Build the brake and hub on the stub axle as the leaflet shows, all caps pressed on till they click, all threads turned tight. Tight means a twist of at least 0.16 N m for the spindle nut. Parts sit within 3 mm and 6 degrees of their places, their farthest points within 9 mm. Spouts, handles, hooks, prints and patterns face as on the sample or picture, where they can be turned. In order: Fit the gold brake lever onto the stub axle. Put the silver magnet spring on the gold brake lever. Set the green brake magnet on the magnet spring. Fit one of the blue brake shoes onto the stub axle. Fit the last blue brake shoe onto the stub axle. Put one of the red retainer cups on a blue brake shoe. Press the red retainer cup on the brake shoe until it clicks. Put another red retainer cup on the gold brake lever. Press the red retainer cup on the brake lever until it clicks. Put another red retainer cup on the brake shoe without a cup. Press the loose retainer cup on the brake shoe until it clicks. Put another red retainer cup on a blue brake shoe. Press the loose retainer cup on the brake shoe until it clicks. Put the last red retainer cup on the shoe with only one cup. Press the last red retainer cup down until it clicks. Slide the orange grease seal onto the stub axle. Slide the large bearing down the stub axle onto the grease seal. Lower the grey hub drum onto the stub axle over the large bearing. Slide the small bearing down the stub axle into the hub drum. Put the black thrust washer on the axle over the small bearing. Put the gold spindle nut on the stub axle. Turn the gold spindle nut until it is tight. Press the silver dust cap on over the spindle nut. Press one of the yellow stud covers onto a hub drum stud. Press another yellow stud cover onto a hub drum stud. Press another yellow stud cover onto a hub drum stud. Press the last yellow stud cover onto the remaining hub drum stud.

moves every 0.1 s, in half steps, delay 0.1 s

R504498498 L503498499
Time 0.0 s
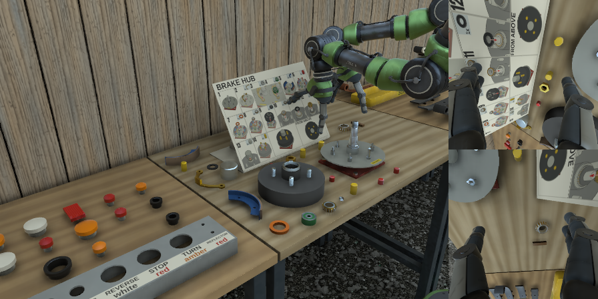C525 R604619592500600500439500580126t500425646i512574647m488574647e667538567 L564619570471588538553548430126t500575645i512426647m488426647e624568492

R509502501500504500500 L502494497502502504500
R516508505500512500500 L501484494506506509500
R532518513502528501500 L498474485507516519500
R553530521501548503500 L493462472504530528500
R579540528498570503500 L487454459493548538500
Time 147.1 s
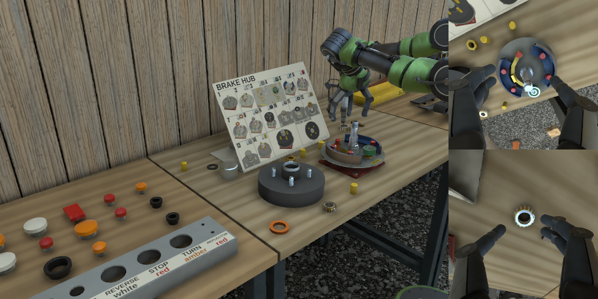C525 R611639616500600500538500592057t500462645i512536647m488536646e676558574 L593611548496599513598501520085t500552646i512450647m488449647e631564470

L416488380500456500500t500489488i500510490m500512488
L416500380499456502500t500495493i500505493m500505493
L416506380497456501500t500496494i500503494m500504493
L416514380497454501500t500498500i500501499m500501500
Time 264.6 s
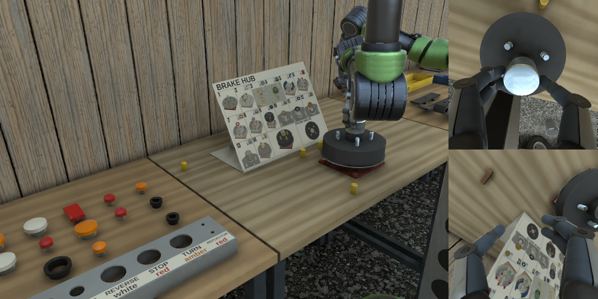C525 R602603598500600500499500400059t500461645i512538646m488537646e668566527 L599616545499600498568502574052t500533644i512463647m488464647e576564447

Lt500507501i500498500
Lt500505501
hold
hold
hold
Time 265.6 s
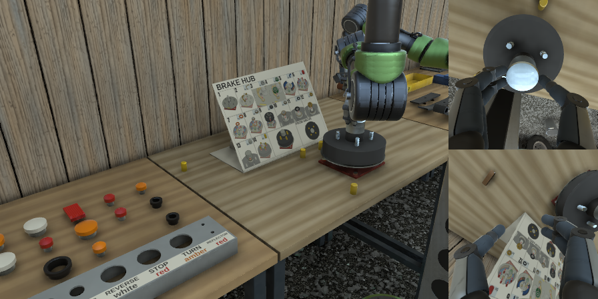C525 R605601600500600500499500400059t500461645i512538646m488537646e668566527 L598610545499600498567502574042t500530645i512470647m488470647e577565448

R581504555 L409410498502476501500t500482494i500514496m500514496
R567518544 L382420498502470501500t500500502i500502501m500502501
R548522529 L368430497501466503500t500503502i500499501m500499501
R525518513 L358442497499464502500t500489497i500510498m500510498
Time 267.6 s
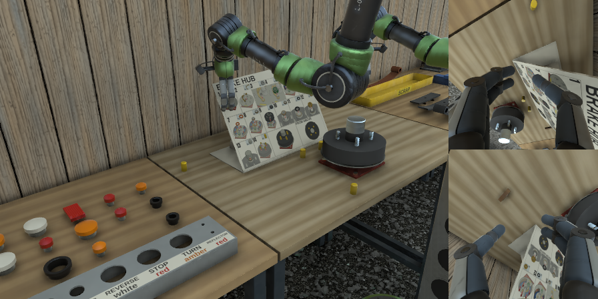C525 R618603610500600500499500400059t500461645i512538646m488537646e670566525 L493601544501600500480500598029t500524645i512478647m488478647e561563475

L379594498501468503500
L386604498502470501500
L397612500502472501500
L409622498502476501500
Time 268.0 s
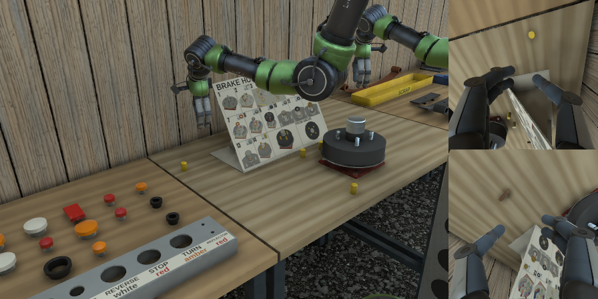C525 R618603610500600500499500400059t500461645i512538646m488537646e670566525 L473615544501600500464500593029t500524645i512478647m488478647e550560480

L427624500501480503500
L450610497
L472588499499492502500
L489554498
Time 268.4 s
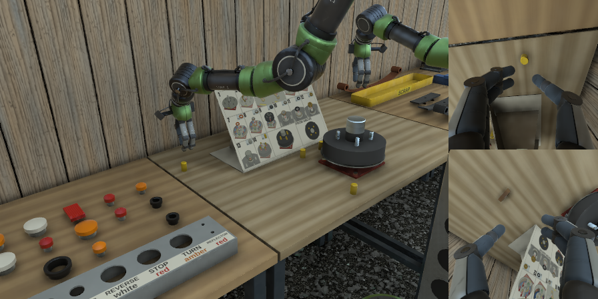C525 R618603610500600500499500400059t500461645i512538646m488537646e670566525 L462632544501600500455500590029t500524645i512478647m488478647e542556484

L498528499
hold
hold
hold
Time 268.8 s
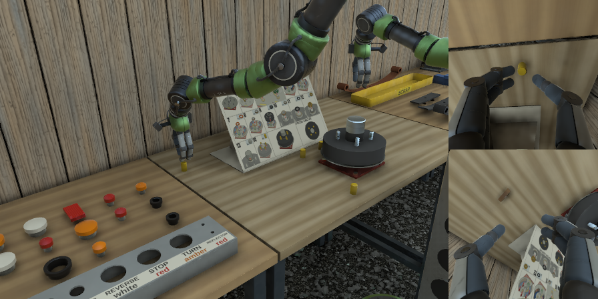C525 R618603610500600500499500400059t500461645i512538646m488537646e670566525 L461639543501600500454500589029t500524645i512478647m488478647e539554486

hold
hold
L501514498
L501528498
L501542498
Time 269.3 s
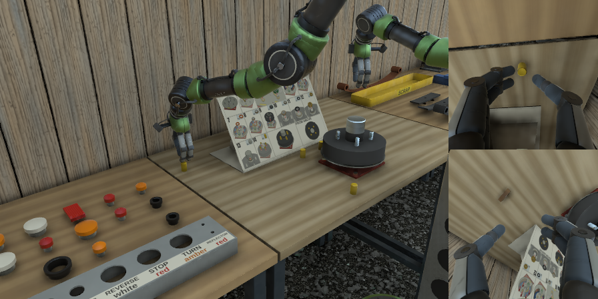C525 R618603610500600500499500400059t500461645i512538646m488537646e670566525 L461641543501600500454500589029t500524645i512478647m488478647e538553486

L501542498
L503532499
L503518499
hold
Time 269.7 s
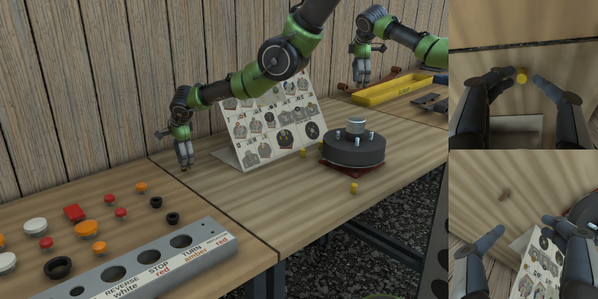C525 R618603610500600500499500400059t500461645i512538646m488537646e670566525 L461647543501600500454500589029t500524645i512478647m488478647e535551488

Lt500496500i500504500m500504500
Lt500495500i500505500m500505500
Lt500495500i500505500m500505500
Lt500495500i500505500m500505500
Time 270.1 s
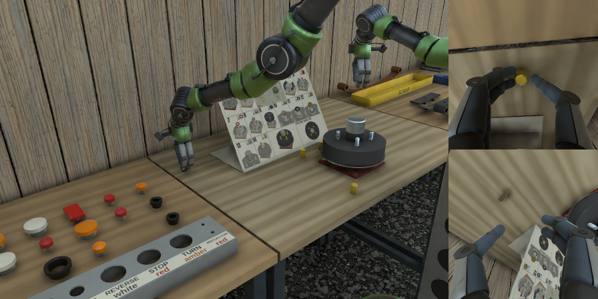C525 R618603610500600500499500400059t500461645i512538646m488537646e670566525 L461647544501600500454500589021t500520645i512482647m488481647e535551488

Lt500495500i500505500m500505500
Lt500495500i500505500m500505500
Lt500495500i500505500m500505500
Lt500501500i500501500m500502500
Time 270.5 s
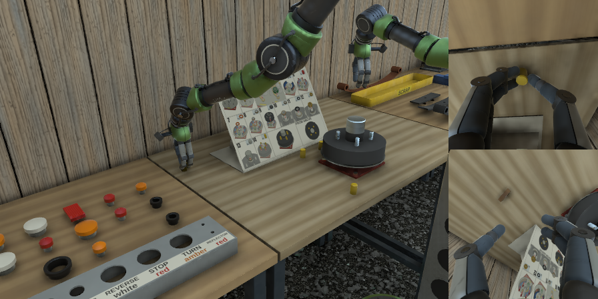C525 R618603610500600500499500400059t500461645i512538646m488537646e670566525 L461647544501600500454500589012t500515646i512486647m488486647e535551488

Lt500488494i500510496m500509496
Lt500475486i500520490m500519491
Lt500467479i500526486m500526486
Lt500470481
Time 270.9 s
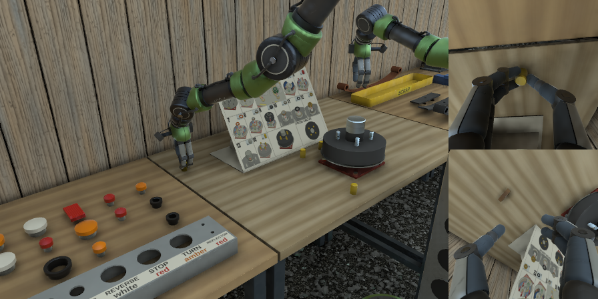C525 R618603610500600500499500400059t500461645i512538646m488537646e670566525 L461647544501600500454500589006t500511643i512488646m488488646e535551488

Lt500472483
hold
hold
L504484498
L507468497502502501500
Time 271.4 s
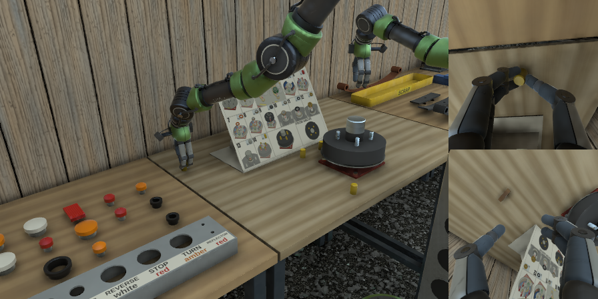C525 R618603610500600500499500400059t500461645i512538646m488537646e670566525 L461647544501600500454500589005t500510642i512488646m488488646e535551488

L524446487501510503500
L547430477501518503500
L577416463499528502500
L595406455499536502500
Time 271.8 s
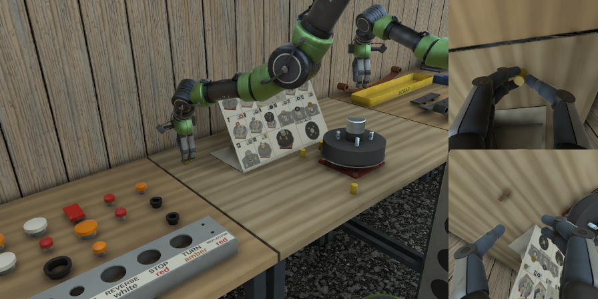C525 R618603610500600500499500400059t500461645i512538646m488537646e670566525 L466637541499600500461499592005t500510642i512488646m488488646e545557482

L609404452498542503500
L615404454500544504500
R502500501 L621408457498546503500
L623410461498548503500
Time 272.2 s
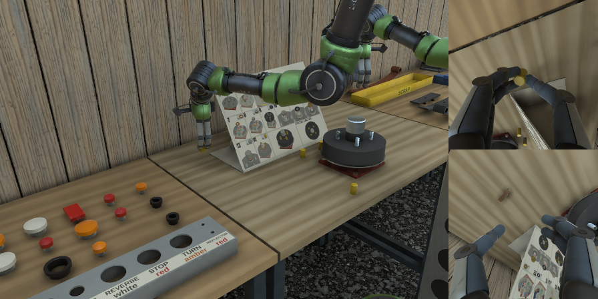C525 R618603609500600500499500400059t500461645i512538646m488537646e670566525 L481625535497600500479499598005t500510642i512488646m488488646e558563475

L625414464498550503500
L629416469498550503500
L632420473496552502500
L636422478496554502500
